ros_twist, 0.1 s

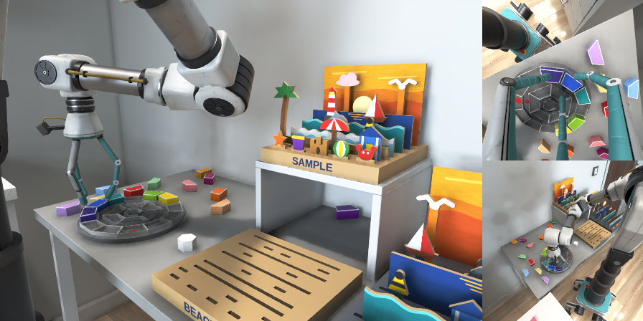R 344 113 67, 0 0 -100, 97 23 0, 55, tips 0 -34 200, 29 16 199, -30 17 200. Base. Camera -278 -513 346, 91 35 -24, 35 -94 -2

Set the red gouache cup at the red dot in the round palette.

twist: {linear: {x: 0.234, y: 0.036, z: 0.000}, angular: {x: -0.01, y: 0.00, z: 1.04}}
gripper: {position: 0.055}
thumb: {thumb_x: 0.000, thumb_y: -0.012, thumb_z: 0.003}
index: {index_x: 0.000, index_y: 0.000, index_z: 0.000}
middle: {middle_x: 0.000, middle_y: 0.000, middle_z: 0.000}
cmd_vel: {linear: {x: 0.000, y: 0.000}, angular: {z: 0.00}}
